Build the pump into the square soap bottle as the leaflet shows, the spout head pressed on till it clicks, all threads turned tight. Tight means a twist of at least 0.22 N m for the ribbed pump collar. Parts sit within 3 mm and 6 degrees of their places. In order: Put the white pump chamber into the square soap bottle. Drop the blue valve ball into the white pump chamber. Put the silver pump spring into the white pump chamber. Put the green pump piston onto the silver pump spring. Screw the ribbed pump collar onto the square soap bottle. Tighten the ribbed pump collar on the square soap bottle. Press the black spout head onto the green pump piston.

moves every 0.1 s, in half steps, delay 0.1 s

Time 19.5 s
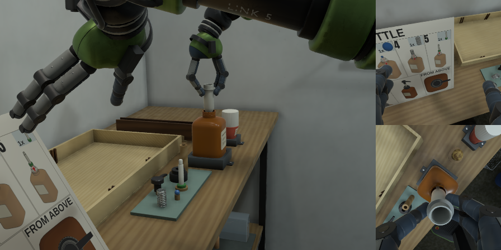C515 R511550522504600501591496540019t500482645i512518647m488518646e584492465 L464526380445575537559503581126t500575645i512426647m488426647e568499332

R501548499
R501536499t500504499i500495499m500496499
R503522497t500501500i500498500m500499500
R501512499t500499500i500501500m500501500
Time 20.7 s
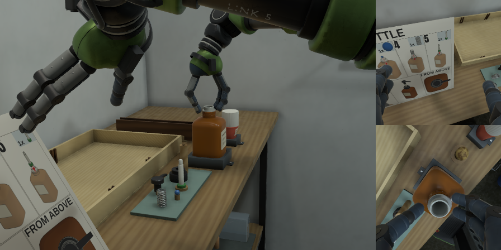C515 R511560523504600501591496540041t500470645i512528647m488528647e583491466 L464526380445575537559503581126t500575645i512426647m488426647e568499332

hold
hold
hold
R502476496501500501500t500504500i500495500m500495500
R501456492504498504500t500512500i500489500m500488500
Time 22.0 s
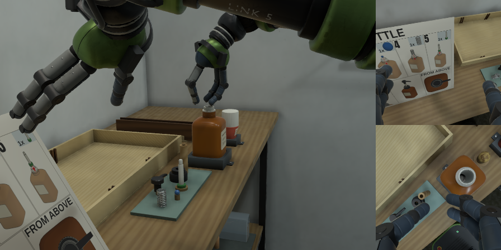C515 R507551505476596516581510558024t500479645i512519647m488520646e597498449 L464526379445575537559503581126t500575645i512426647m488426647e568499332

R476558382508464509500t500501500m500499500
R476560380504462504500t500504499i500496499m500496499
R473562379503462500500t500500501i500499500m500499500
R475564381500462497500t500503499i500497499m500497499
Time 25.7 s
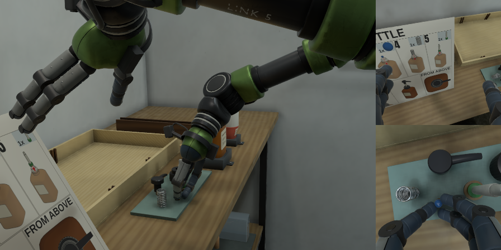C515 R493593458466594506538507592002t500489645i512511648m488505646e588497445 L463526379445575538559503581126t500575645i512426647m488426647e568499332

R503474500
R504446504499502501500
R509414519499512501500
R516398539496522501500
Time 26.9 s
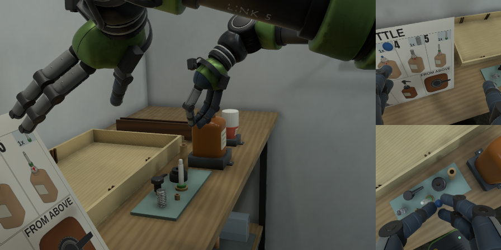C515 R503558485468594514569513571002t500489645i512511648m488506645e604500441 L463526380445575538559503581126t500575645i512426647m488426647e568499332

R546440612497538497500
R544446613495536494500
R543456609493534493500
R537466599493530493500
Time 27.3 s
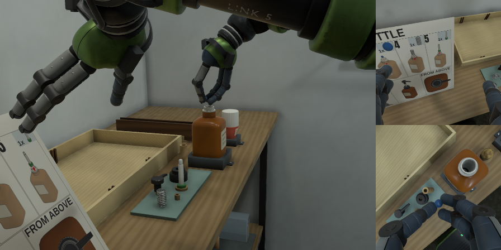C515 R511548504473595518583514554002t500489645i512511648m488506645e603499443 L464526379445575538559503581126t500575645i512426647m488426647e568499332

R528486574496524493500
R520502549498516494500
R513510523
hold
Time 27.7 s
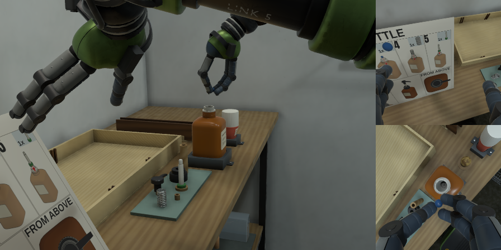C515 R515546516478596518590512543002t500489645i512511648m488506645e600499448 L464526380445575537559503581126t500575645i512426647m488426647e568499332

hold
hold
R491510511493500493500
R483522523487500485500
R479528527485500484500
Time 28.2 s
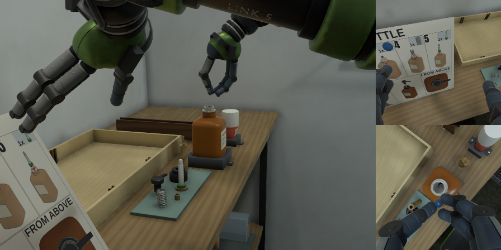C515 R515547517480596518590511542002t500489645i512511648m488506645e599498449 L464526380445575537559503581126t500575645i512426647m488426647e568499332

R485530522488500487500
R491530511493500493500
R498526504t500502499i500495498
R501518499t500501500i500498499
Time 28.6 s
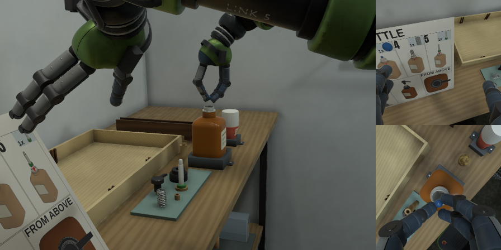C515 R512553521488599510591507541002t500489645i512511648m488506645e592496457 L463527380445575537559503581126t500575645i512426647m488426647e568499332

Rt500499500i500501500m500501500
Rt500498500i500502500m500503500
Rt500497500i500503500m500504500
Rt500497500i500503500m500504500
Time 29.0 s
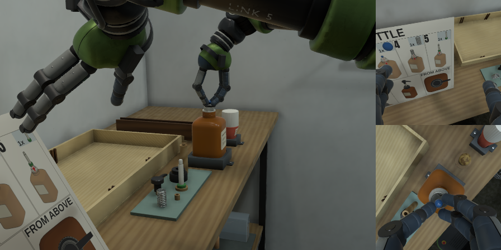C515 R512555521488599510591507541005t500488646i512513648m488507645e592496458 L464526380445575537559503581126t500575645i512426647m488426647e568499332

Rm500504501
Ri500501499m500504501
Ri500499499
hold
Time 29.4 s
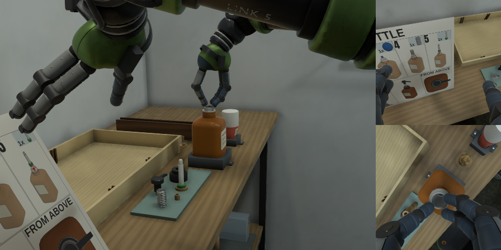C515 R512555521488599510591507541011t500485646i512516648m488511646e592496458 L463526380445575537559503581126t500575645i512426647m488426647e568499332

Rm500502501
hold
hold
R497484484503496503500t500492500i500507500m500508500
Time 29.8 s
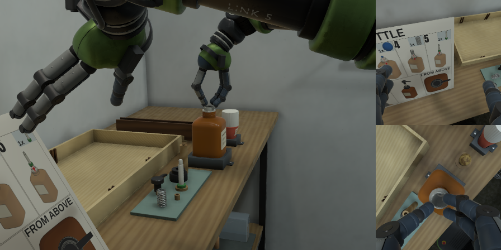C515 R512555521488599510591507541012t500485646i512515647m488514647e592496458 L464526380445575537559503581126t500575645i512426647m488426647e568499332

R492474467507490507500t500491500i500508500m500509500
R481476437512482513500
R472490408514474519500
R463506386516468521500
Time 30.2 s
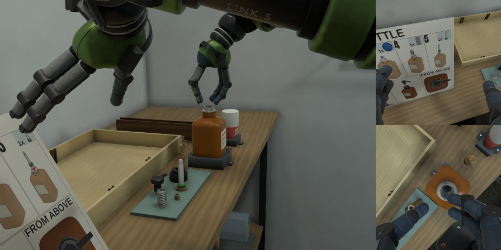C515 R510552515483598513588509547028t500477646i512522647m488522647e594497455 L464526380445575537559503581126t500575645i512426647m488426647e568499332

R459518376516466521500
R458526371510464515500
R458530371506462510500
R457534373504462504500
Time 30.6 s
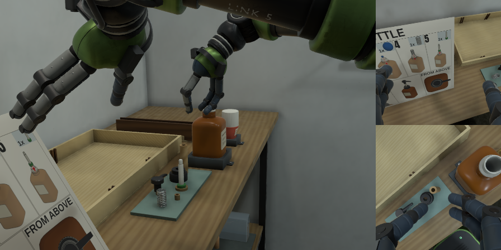C515 R503555495470594517576513564029t500476646i512523647m488523647e600499445 L464526379445575537559503581126t500575645i512426647m488426647e568499332

R457540373501462501500
R456544376501462499500
R458548377500462497500
R458554380502462496500
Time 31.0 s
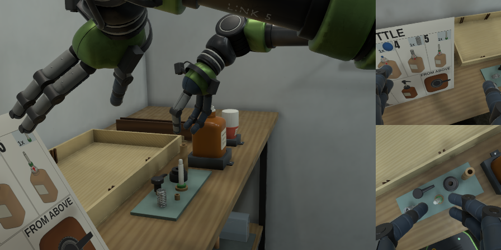C515 R495562475467594512560511579029t500476646i512523647m488523647e601499442 L463526380445575537559503581126t500575645i512426647m488426647e568499332

R459560384500462494500
R464566399500464494500
R471568416500468494500
R482564444500478497500
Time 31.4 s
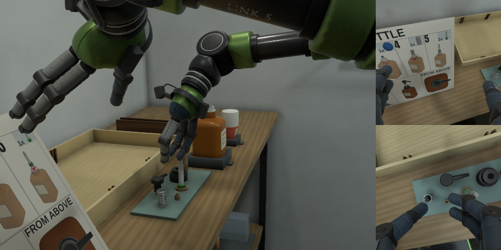C515 R488572456468595506543509590029t500476646i512523647m488523647e594498443 L464526379445575537559503581126t500575645i512426647m488426647e568499332

R492554470500486497500
R498534489500494500500
hold
hold
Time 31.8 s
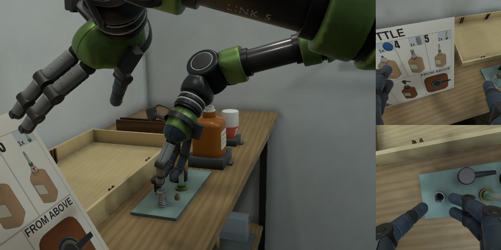C515 R486581451469595504535508593029t500476646i512523647m488523647e587497443 L463527379445575537559503581126t500575645i512426647m488426647e568499332

hold
hold
R499512501
R494526500
R490534501
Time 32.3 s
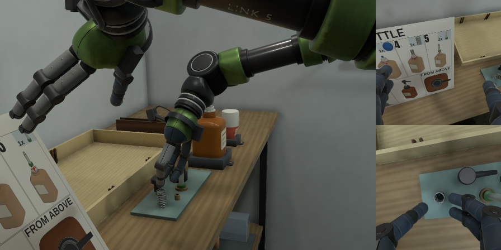C515 R486581451469595503535508593029t500476646i512523647m488523647e587497444 L464526379445575538559503581126t500575645i512426647m488426647e568499332

R490534501
R490530501
R494526500
R497516500
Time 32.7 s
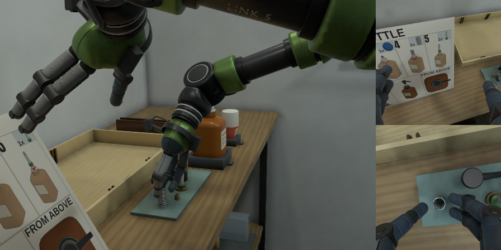C515 R484587451469595503535508593029t500476646i512523647m488523647e582495445 L463527379445575537559503581126t500575645i512426647m488426647e568499332

hold
hold
Rt500505500i500495500m500495500
Rt500506500i500494500m500494500
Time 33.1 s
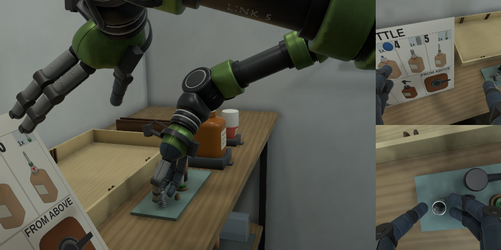C515 R484590451469595503535508593029t500476646i512523647m488523647e579494445 L464527379445575538559503581126t500575645i512426647m488426647e568499332

Rt500506500i500494500
Rt500506500i500494500m500494500
Rt500506500i500494500m500494500
Rt500506500i500494500m500494500
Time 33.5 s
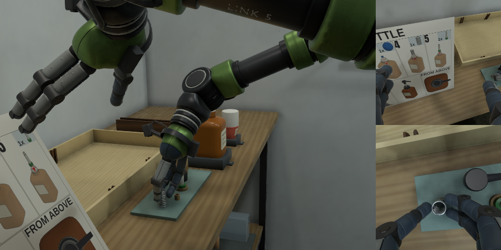C515 R484590451469595503535508593017t500483646i512517647m488517647e579494445 L464527379445575538559503581126t500575645i512426647m488426647e568499332

Rt500502499i500498499m500498499
Rt500505498i500496498m500496498
Rt500506497
hold
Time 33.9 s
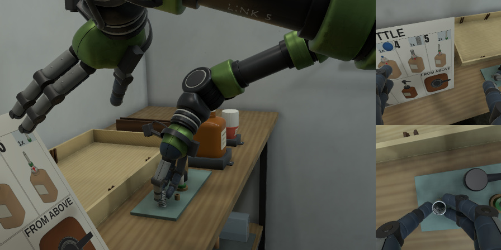C515 R484590451469595503535508593013t500484646i512514647m488515647e580494445 L464526379445575538559503581126t500575645i512426647m488426647e568499332

Rt500505498
hold
hold
R501474499
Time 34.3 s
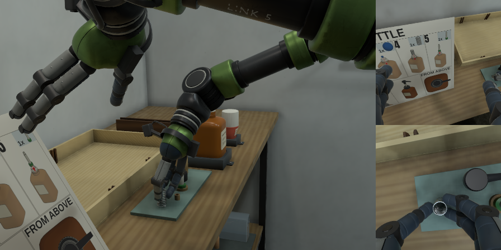C515 R484590451469595503535508593012t500485645i512515647m488515647e579494445 L463527379445575538559503581126t500575645i512426647m488426647e568499332

R503446503500502500500
R510416520499510501500
R522402542498520504500
R531398566497528505500
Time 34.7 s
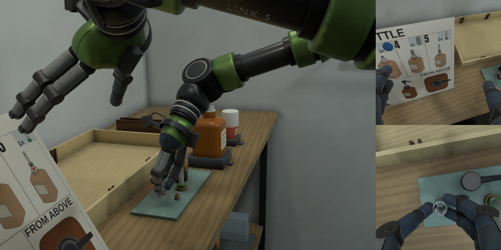C515 R484583452469595504537508593012t500485645i512515647m488515647e584496444 L463527379445575538559503581126t500575645i512426647m488426647e568499332

R539404580497532508500
R543412593497534508500
R547420598497534505500
R546426603498534504500
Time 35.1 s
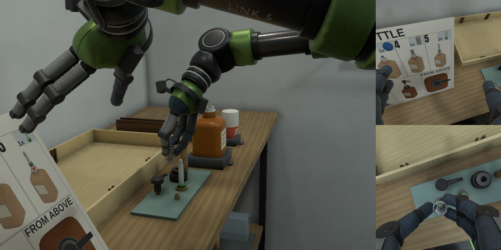C515 R489567464466594507551512585012t500485645i512515647m488515647e596499443 L464526379445575538559503581126t500575645i512426647m488426647e568499332

R548430605499534501500
R549436606500534500500
R549438609500534500500
R550444611499534499500
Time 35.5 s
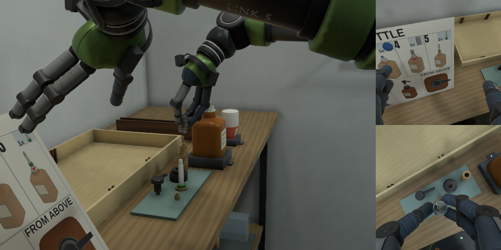C515 R497555481467593512566514574012t500485645i512515647m488515647e601499442 L463527380445575538559503581126t500575645i512426647m488426647e568499332

R550448613498536494500
R551452615495536488500
R548456615494536484500
R547464608494532481500
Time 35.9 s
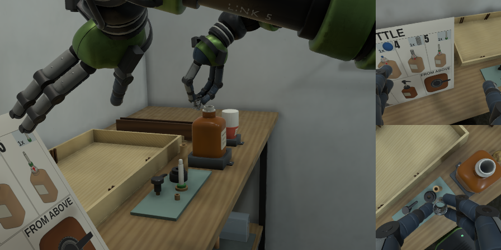C515 R505546500472594517580514559012t500485645i512515647m488515647e601499445 L464526379445575538559503581126t500575645i512426647m488426647e568499332

R541474597494528481500
R532490573495522486500
R523504547496516490500
R513508523
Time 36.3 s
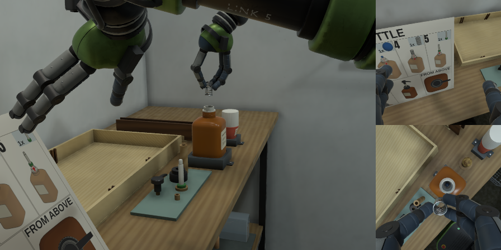C515 R512542517484597517589507544012t500485645i512515647m488515647e596498452 L463527380445575537559503581126t500575645i512426647m488426647e568499332

R508506509
hold
hold
hold
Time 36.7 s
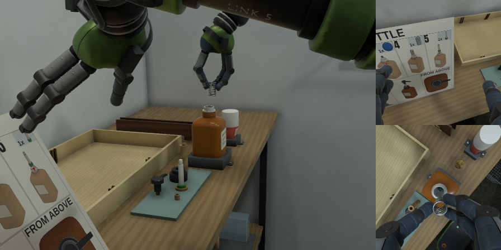C515 R514543520487598516591506541012t500485645i512515647m488515647e595497454 L464526380445575537559503581126t500575645i512426647m488426647e568499332

R494512502506500498500
R491524508510500496500
R488532511513500497500
R491530511513500497500
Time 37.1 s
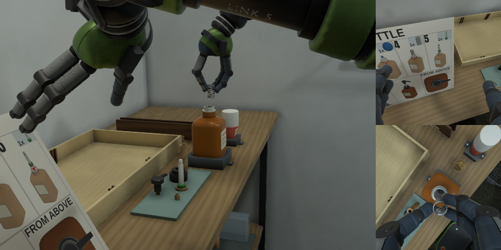C515 R512546521488597519591503541012t500485645i512515647m488515647e594497454 L464526380445575537559503581126t500575645i512426647m488426647e568499332

R494526505
R497520503506500500500
R500518500
R501516499
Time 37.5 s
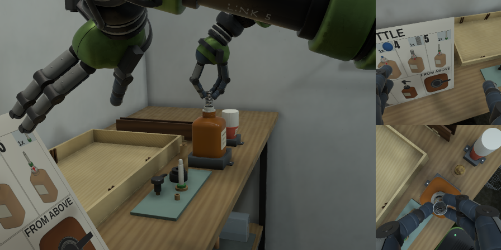C515 R511550522489596524591500541012t500485645i512515647m488515647e594497454 L463526380445575537559503581126t500575645i512426647m488426647e568499332

R501518499
R501520499t500503499m500497499
R501516499t500501500i500499500m500499500
Rt500499500i500501500m500501500
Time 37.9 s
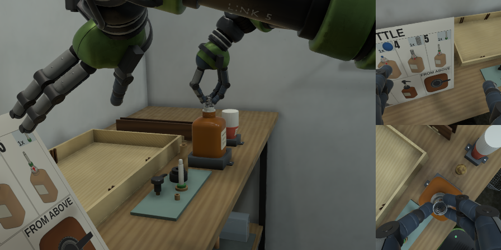C515 R511554522489596524591500541012t500485645i512515647m488515647e594497454 L464526380445575537559503581126t500575645i512426647m488426647e568499332

Rt500498500i500502500m500502500
Rt500497500i500504500m500504500
Rt500496500i500505500m500505500
Rt500495500i500505500m500505500
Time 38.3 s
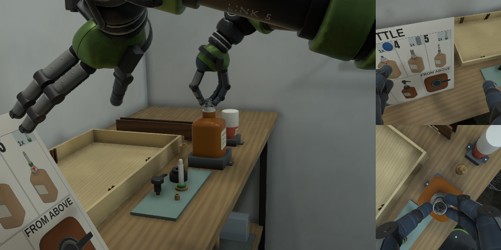C515 R511555522489596524591500541018t500482646i512517647m488517647e594497454 L464526380445575537559503581126t500575645i512426647m488426647e568499332

hold
hold
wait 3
R498484486500494503500t500503499i500497499m500497499
R495472470499488508500t500505498i500495498m500495498
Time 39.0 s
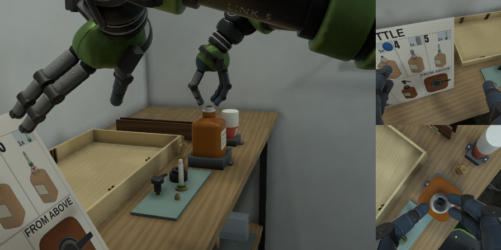C515 R511555522489596524591500541026t500478646i512521647m488521647e594497454 L464526380445575537559503581126t500575645i512426647m488426647e568499332

R489472443499476514500t500502499i500497499m500498499
R482484420500468518500t500503499i500497499m500497499
R477504395502460517500
R469516381502456514500
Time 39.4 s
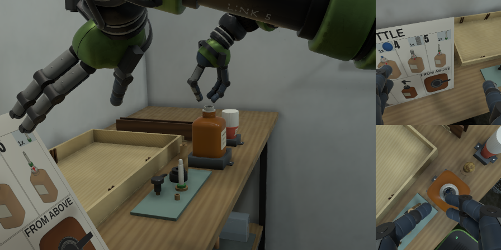C515 R509551515480595523586506550019t500481644i512518646m488518646e597498450 L464526380445575537559503581126t500575645i512426647m488426647e568499332

R467528372501454507500i500499500m500499500
R465538370501454501500t500499501i500501501m500501501
R465548373502454496500t500501500i500499500m500499500
R466558378501454492500t500502500
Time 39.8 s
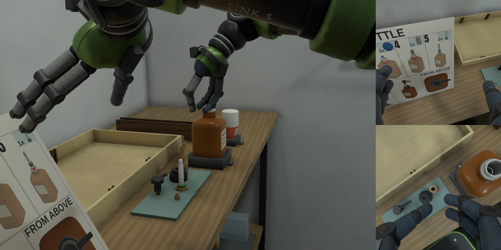C515 R503555495470594518570509570017t500483644i512517646m488517646e601499444 L464526379445575537559503581126t500575645i512426647m488426647e568499332

R471564392499458487500t500498501i500501501m500501501
R476568409498462486500
R485564441497472487500
R492554467496482493500
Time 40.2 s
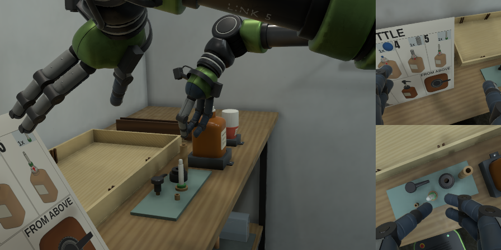C515 R498565476473596511552505585019t500482645i512518647m488518647e597499444 L463526380445575537559503581126t500575645i512426647m488426647e568499332

R499536487
hold
hold
hold
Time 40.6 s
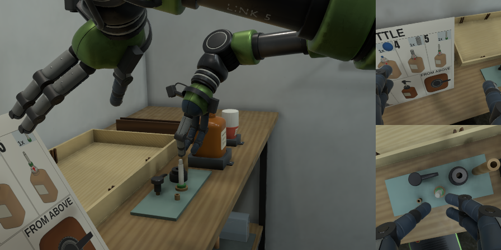C515 R497573472475597508545505589020t500481646i512518647m488518647e594498445 L463527380445575537559503581126t500575645i512426647m488426647e568499332

hold
hold
R497516500
R494532502
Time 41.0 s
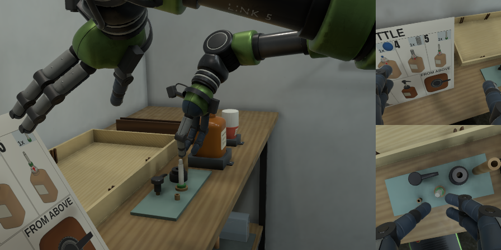C515 R497573472475597507545505589020t500481646i512518647m488518647e594498445 L464526379445575537559503581126t500575645i512426647m488426647e568499332

R491544502
R491542502
R493538501
R494532502
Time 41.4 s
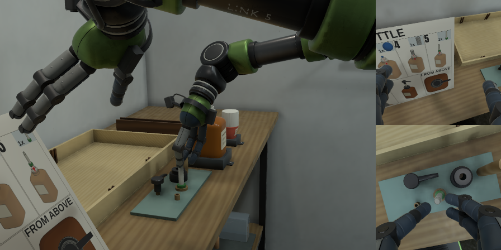C515 R495580472475597507545505589020t500481646i512518647m488518647e590497447 L463527380445575537559503581126t500575645i512426647m488426647e568499332

R496522501
hold
hold
Rt500504500i500495500m500495500
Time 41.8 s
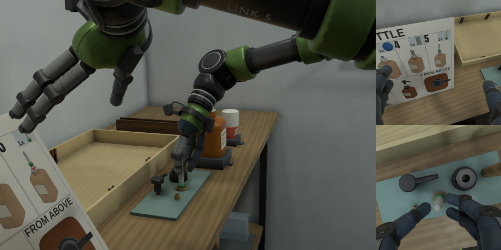C515 R495584473475597507545505589020t500481646i512518647m488518647e588497448 L463527380445575537559503581126t500575645i512426647m488426647e568499332

Rt500505500i500494500m500494500
Rt500505500i500494500
Rt500505500i500494500m500494500
Rt500505500i500494500m500494500
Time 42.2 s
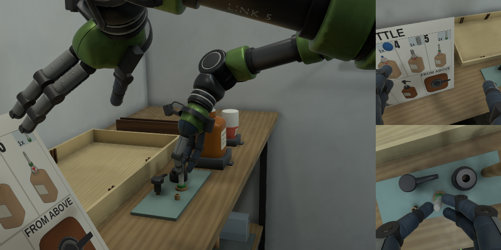C515 R495584472475597507545505589010t500485646i512513647m488513647e588497448 L464526379445575537559503581126t500575645i512426647m488426647e568499332

Rt500505500i500494500m500494500
Rt500500499i500498499m500494500
Rt500503499i500495498m500498499
Rt500505498i500494497m500498498
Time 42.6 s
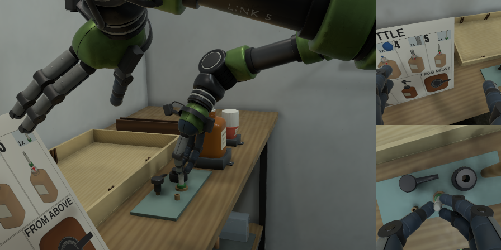C515 R495583473475597507545505589004t500487646i512511648m488506647e588497448 L464526379445575537559503581126t500575645i512426647m488426647e568499332

hold
Rm500499499
Ri500494498
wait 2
R503472500
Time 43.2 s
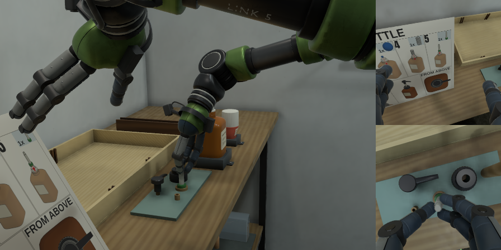C515 R495584473475597507545505589002t500489645i512511648m488505645e588497448 L464526380445575537559503581126t500575645i512426647m488426647e568499332

R503446503501502501500
R510416515501512507500
R518400529502524511500
R530394549500532516500
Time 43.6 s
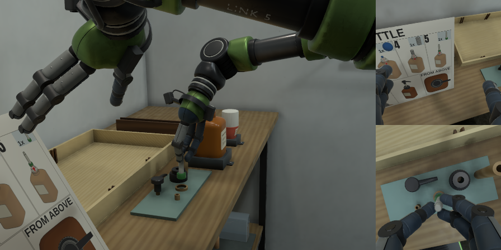C515 R495575474474596509548505588002t500489645i512511648m488505645e591497447 L463527380445575537559503581126t500575645i512426647m488426647e568499332

R536394564499536517500
R539400577498538513500
R542406586497540508500
R544414592496540504500
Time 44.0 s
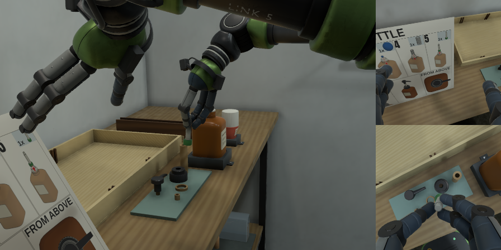C515 R500558484468594514564511576002t500489645i512511648m488505645e601499443 L464526379445575538559503581126t500575645i512426647m488426647e568499332

R548420596496540501500
R548428599497540497500
R548436599496540490500
R544446595497538484500
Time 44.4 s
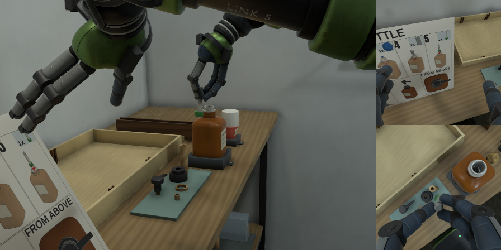C515 R508545501471594518579513560002t500489645i512511648m488505645e603499443 L463526380445575538559503581126t500575645i512426647m488426647e568499332

R542460586498534483500
R531482566498526486500
R522500542499518490500
R511508522500510494500
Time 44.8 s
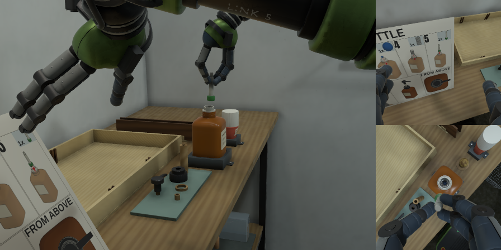C515 R514539514483596521590506544002t500489645i512511648m488505645e599499448 L463527380445575537559503581126t500575645i512426647m488426647e568499332

hold
R504500502501502499500
Ri500493497
hold
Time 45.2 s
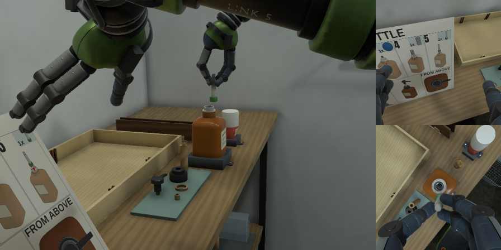C515 R515540516486597521591505541002t500489645i512511648m488505645e598498449 L464526380445575537559503581126t500575645i512426647m488426647e568499332

hold
R492506512503500500500
R484514525
R481520530504500499500
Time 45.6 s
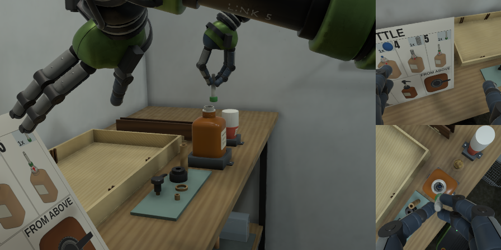C515 R515541517486596522591504541002t500489645i512510647m488505645e598498450 L464526380445575537559503581126t500575645i512426647m488426647e568499332

R487520525
R492520515503500500500
R498520507
R500522500
